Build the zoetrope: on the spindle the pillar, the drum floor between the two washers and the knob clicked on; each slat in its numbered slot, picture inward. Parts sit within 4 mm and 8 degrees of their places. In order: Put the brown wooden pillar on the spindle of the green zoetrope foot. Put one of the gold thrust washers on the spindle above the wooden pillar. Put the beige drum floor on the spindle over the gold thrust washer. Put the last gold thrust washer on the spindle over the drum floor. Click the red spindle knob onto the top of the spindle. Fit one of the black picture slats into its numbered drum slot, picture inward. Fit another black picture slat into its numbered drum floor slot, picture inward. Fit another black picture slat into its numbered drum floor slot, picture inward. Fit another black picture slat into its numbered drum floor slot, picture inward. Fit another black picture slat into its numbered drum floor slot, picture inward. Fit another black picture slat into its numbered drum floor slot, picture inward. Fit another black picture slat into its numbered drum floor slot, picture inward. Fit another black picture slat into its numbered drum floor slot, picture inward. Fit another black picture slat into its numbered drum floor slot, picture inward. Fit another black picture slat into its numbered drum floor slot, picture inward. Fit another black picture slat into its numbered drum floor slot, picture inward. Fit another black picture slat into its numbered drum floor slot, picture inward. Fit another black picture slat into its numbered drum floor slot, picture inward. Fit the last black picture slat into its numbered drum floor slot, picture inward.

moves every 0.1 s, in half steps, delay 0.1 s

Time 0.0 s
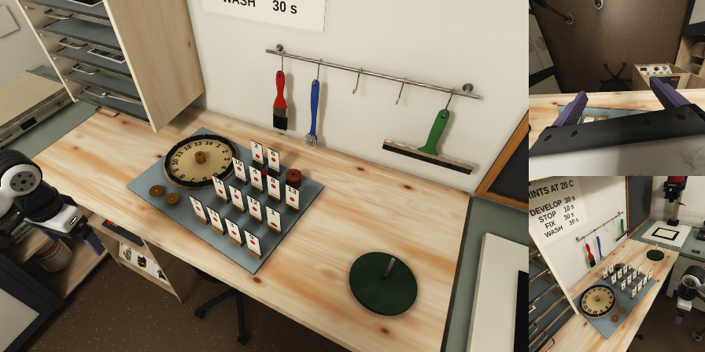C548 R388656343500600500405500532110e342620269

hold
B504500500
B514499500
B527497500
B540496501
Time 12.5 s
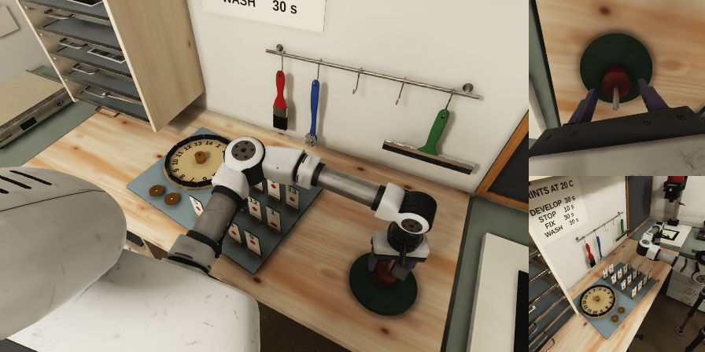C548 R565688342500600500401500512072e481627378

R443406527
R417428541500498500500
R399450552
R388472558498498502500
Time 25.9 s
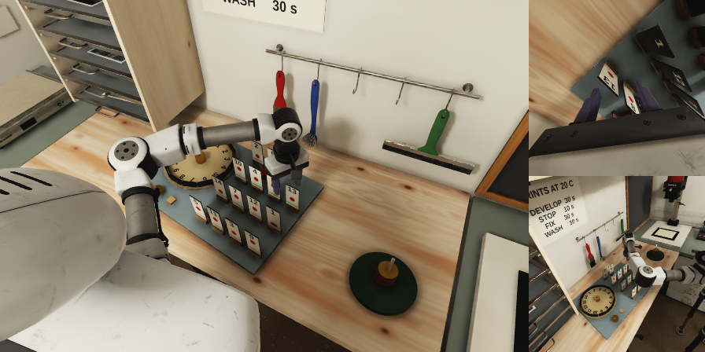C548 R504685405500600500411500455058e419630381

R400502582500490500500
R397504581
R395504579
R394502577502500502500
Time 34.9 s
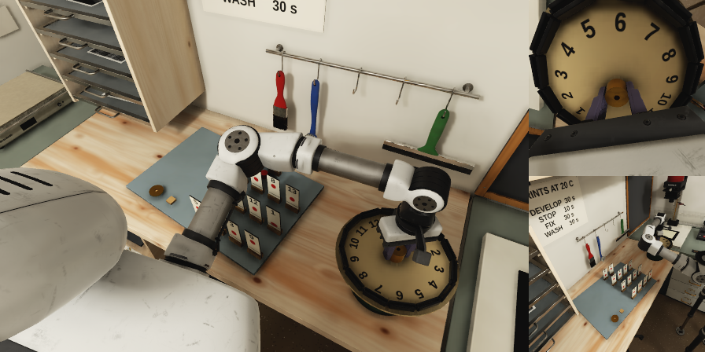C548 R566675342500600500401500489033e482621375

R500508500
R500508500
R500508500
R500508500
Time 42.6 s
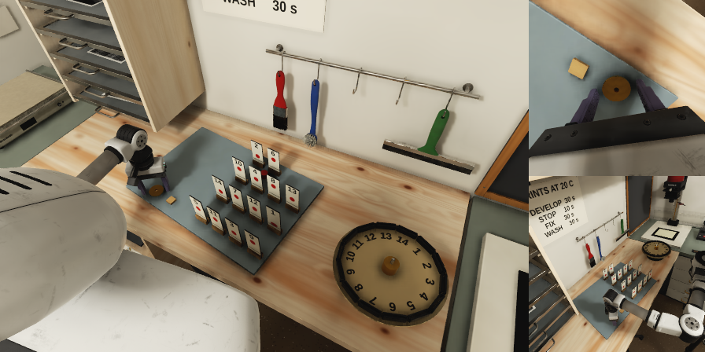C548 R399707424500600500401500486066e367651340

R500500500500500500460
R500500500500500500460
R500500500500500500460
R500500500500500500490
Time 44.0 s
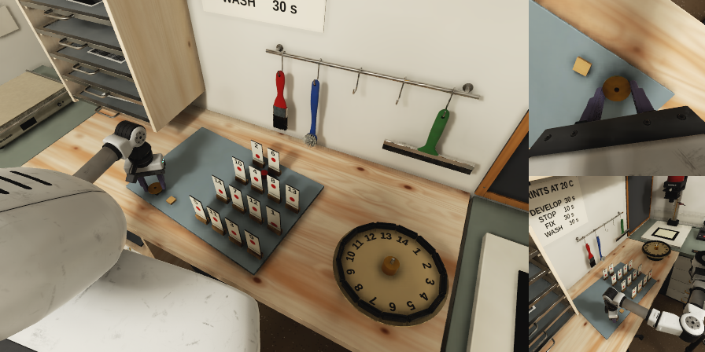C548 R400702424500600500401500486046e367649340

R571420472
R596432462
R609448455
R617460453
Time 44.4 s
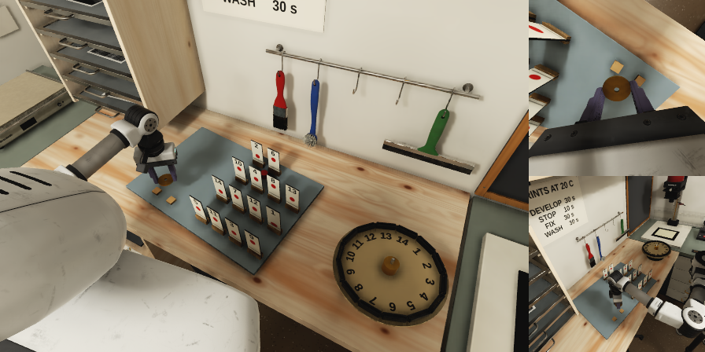C548 R416686417500600501401500486046e368641341

R620470450
R620478450
R620482450
R622484448
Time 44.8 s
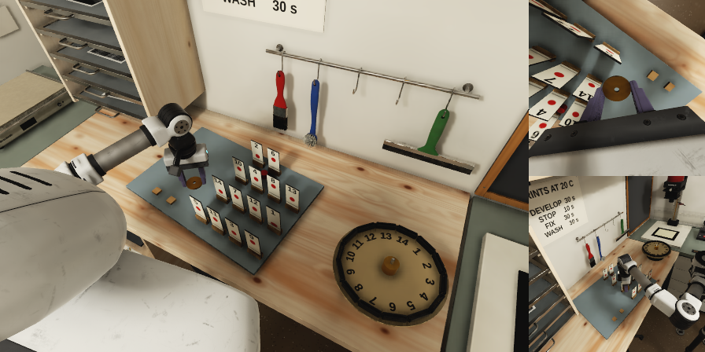C548 R445680405499600501401499486046e375634350

R622488448
R622488448
R621488446
R619490446
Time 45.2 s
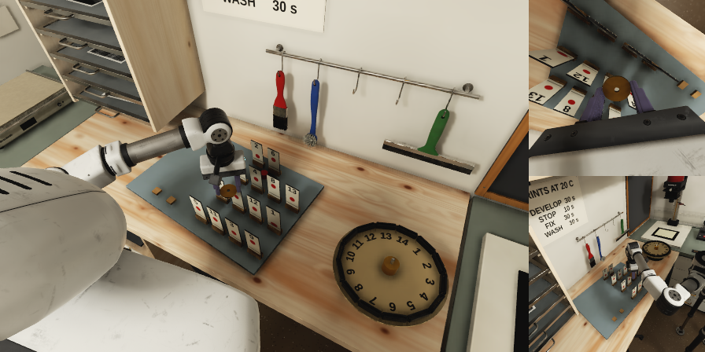C548 R471677393499600501401499486046e388628362

R619490444
R619490444
R618490443
R616490441
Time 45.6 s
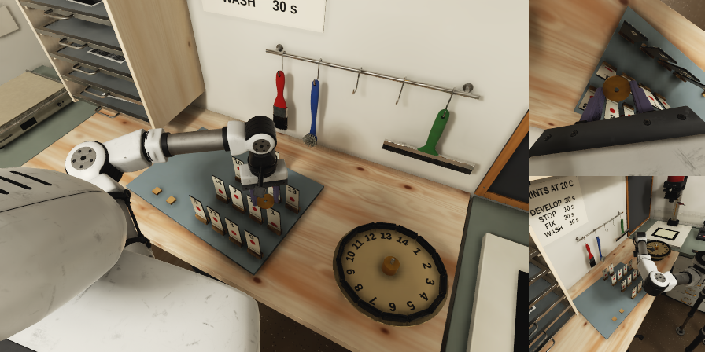C548 R497675381499600501401499486046e408622374

R615488439
R613488438500500498500
R613488436e620504530
R615490435e627516525
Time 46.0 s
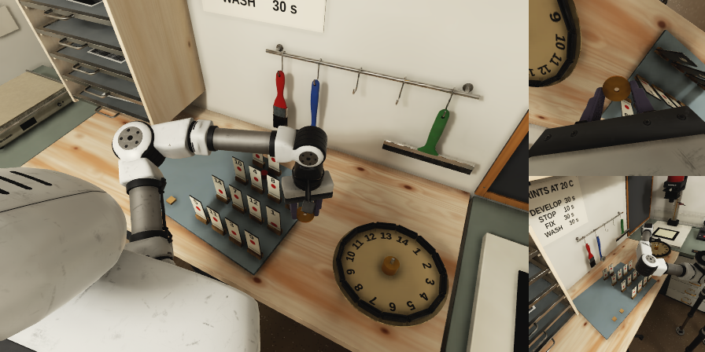C548 R519673369499600500401500486046e427618379

R615492435
R613492436
R613492436
R609496438
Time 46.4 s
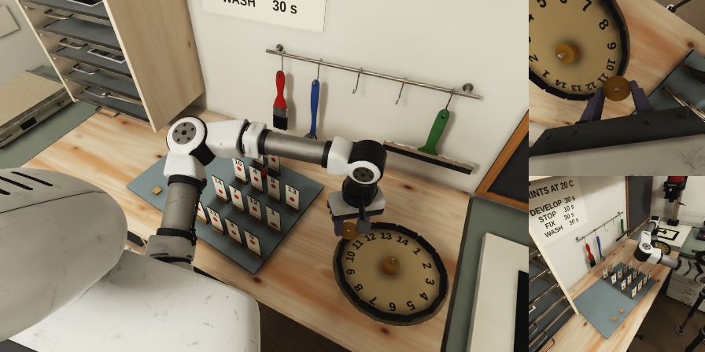C548 R544671354499600500401499486046e455619382

R594502446
R576508456
R551516472
R531524485
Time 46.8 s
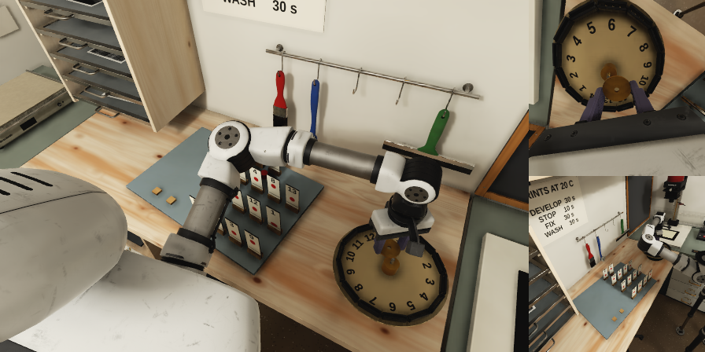C548 R563672343499600500401500486046e477618376

R515526495
R504520499
R498512500
hold
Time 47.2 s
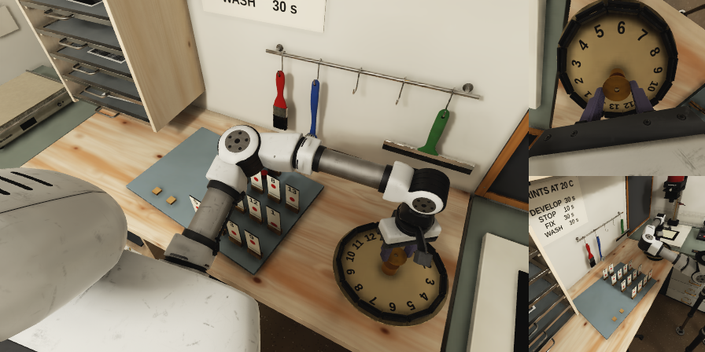C548 R566677342500600500401500486046e482621375

R500502500
R500500500
hold
hold
R500502500
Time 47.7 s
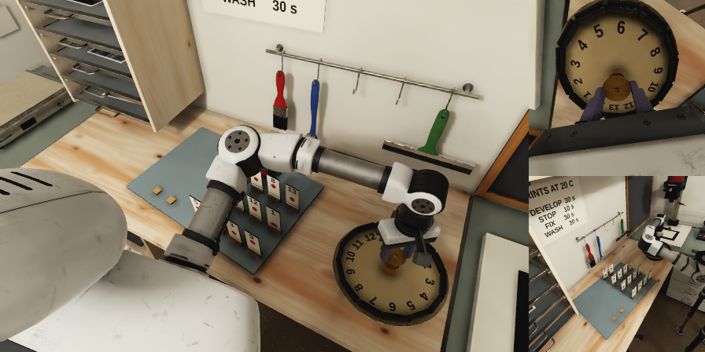C548 R566677342500600500401500486046e482621375

R500508500
R500512500
R500512500
R500512500
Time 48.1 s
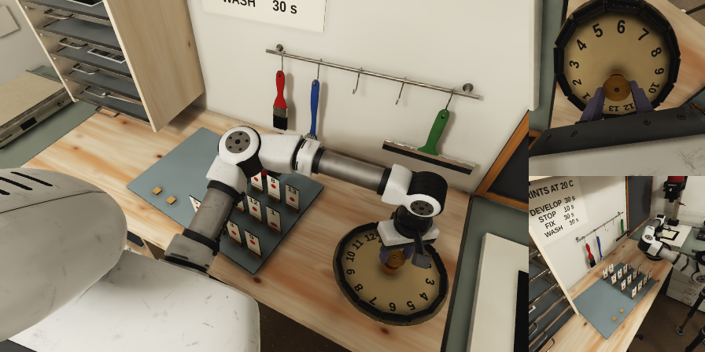C548 R566679342500600500401500486046e482622375

R500512500
R500512500
R500514500
R500516500
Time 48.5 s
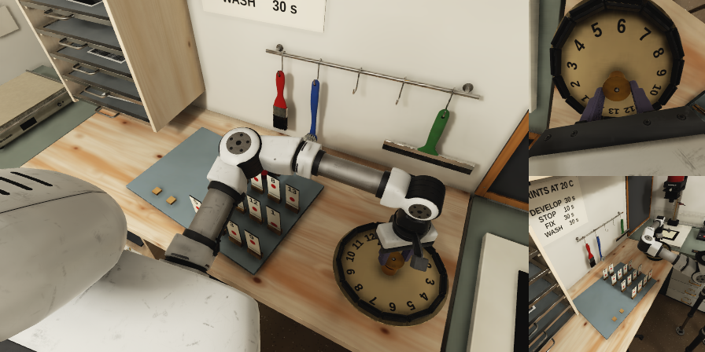C548 R566682342500600500401500486046e482623376

R500516500
R500512500
hold
R500502500500500500520
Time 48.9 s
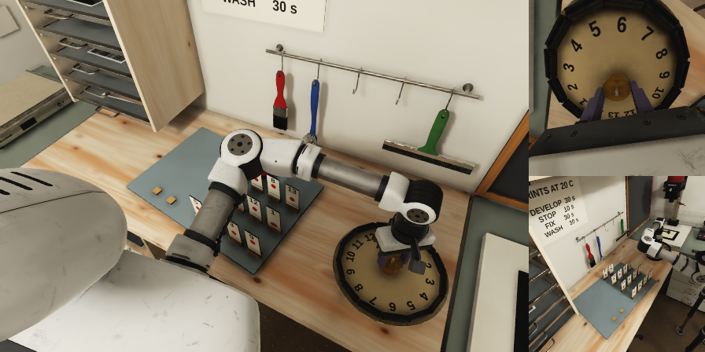C548 R566685342500600500401500486046e482624376

hold
hold
hold
hold
hold
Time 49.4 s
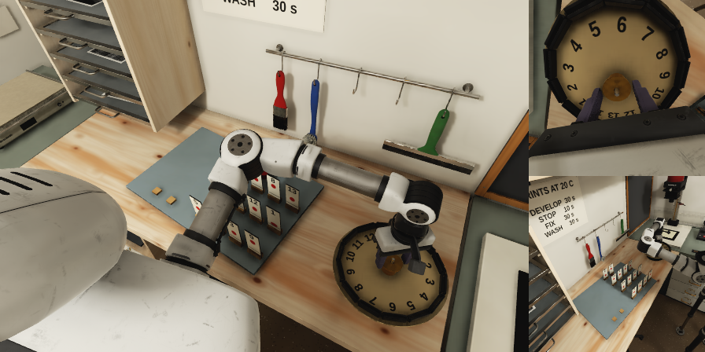C548 R566685342500600500401500486066e482625376

hold
hold
R498484502
R494470510500498500500
R478462532500494500500
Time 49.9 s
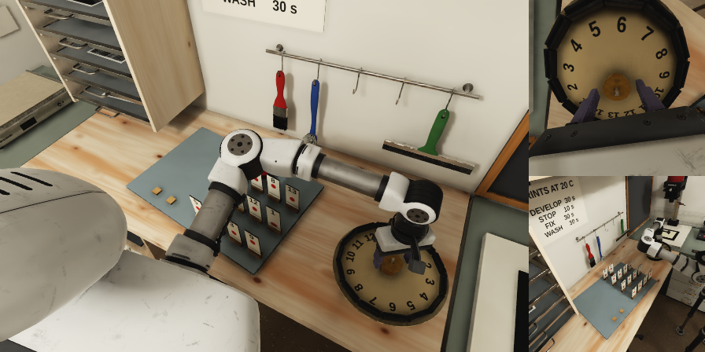C548 R566684342500600500401500486066e482624376

R457464557500486500478
R439474584500468500500
R428484600500450500500
R429494602500436500500
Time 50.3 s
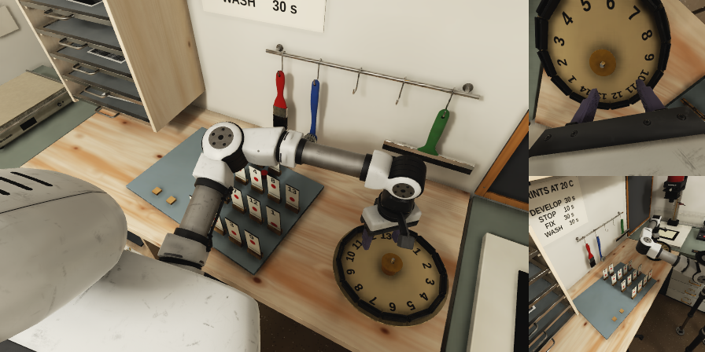C548 R557676354500600500404500473066e471620379

R431500595500428500500e418514519
R433502593500424500500e425520515
R434504591500422500500e430506506
R434504589500422502500e434494498
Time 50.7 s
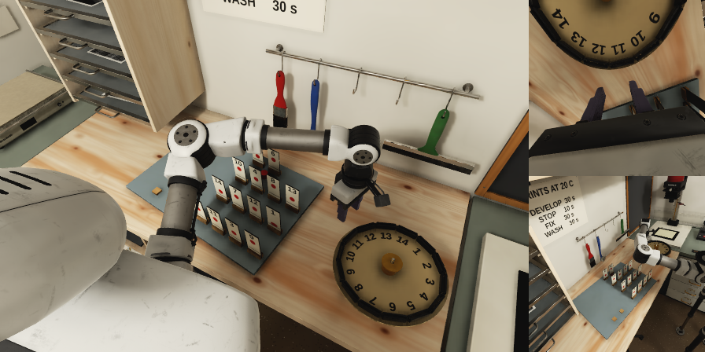C548 R540676378501600500435500424044e448622383

R432502587500422502500
R430504588500422500500
R427504584502422500500
R424504581502422500500
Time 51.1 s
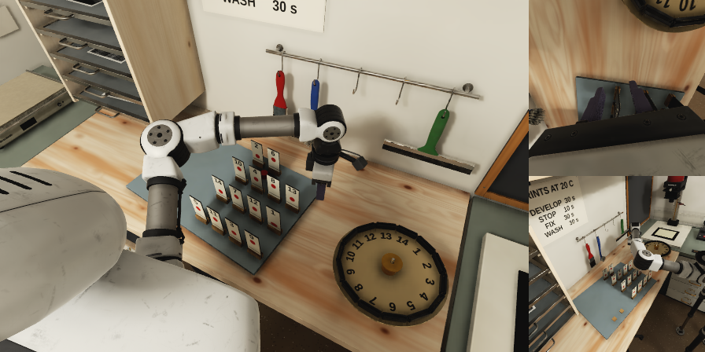C548 R527676394500600500482500402044e438620382

R421502577500422500500e445508492
R416504574500422500500e443522494
R412506573500424500500e447516492
R406510575500430502500
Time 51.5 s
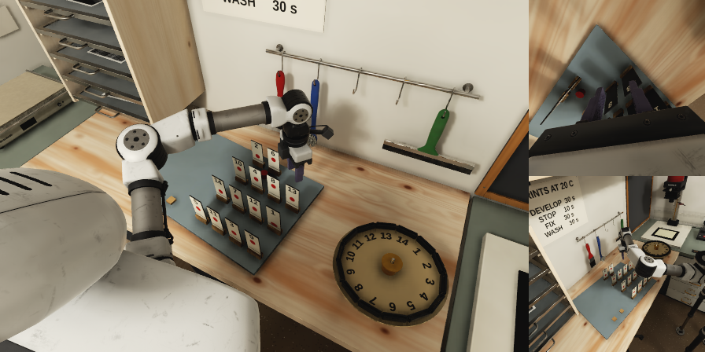C548 R510677411500600500540500408044e425622380

R404516573500438502500
R416526564502456500500
R431536550502474500500
R456542532500488500500
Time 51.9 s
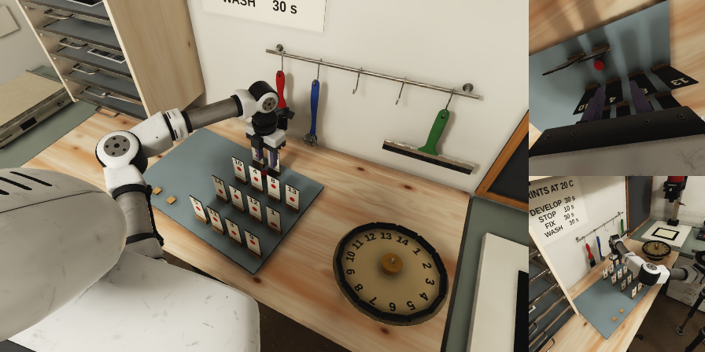C548 R489682428500600500578500437044e413625377

R479540515500496500500
R493534506
R498522502
R500512500
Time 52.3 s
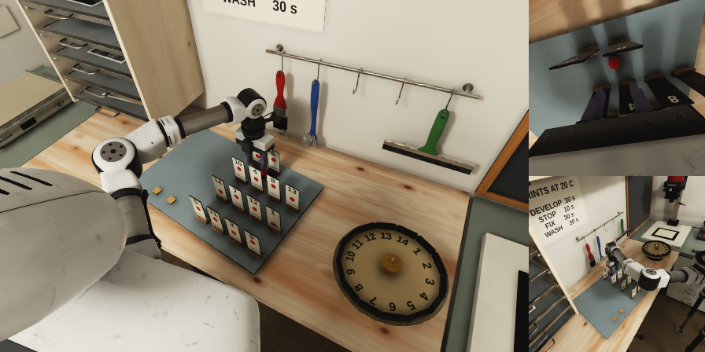C548 R484689431500600500580500440044e412628378

hold
R500502500
hold
hold
R508510506
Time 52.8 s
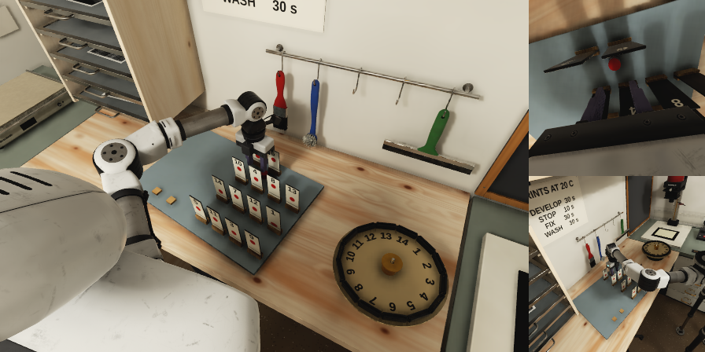C548 R484691432500600500580500440044e411628378

R514524515
R520544524
R524558525
R516558517
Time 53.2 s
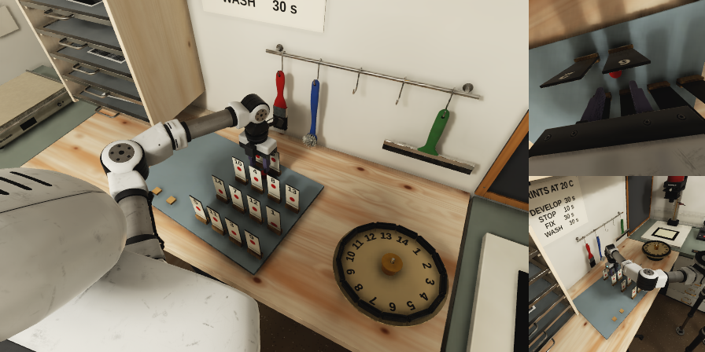C548 R487696435500600500580500440044e415632380

R506548507
R500530502
R500514500
hold
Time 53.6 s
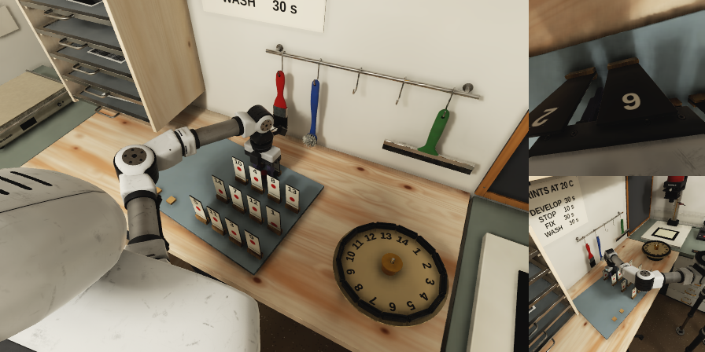C548 R489707437500600500580500440044e418637382

R500502500
R500500500500500500460
R500500500500500500460
R500500500500500500460
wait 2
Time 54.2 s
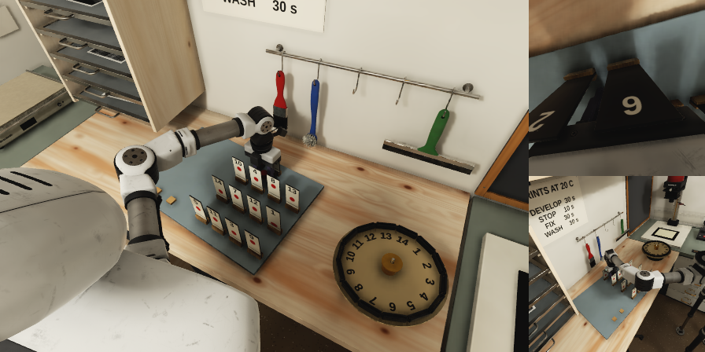C548 R489707437500600500580500440038e418637382

R500500500500500500469
hold
hold
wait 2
R502484498
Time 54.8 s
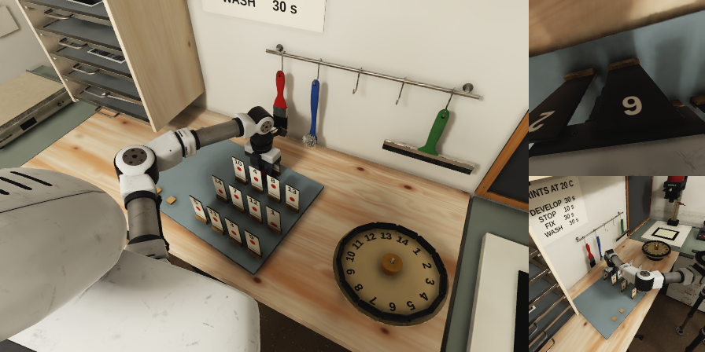C548 R489707437500600500580500440025e418637382

R506466492
R525450474
R548444448
R570446427
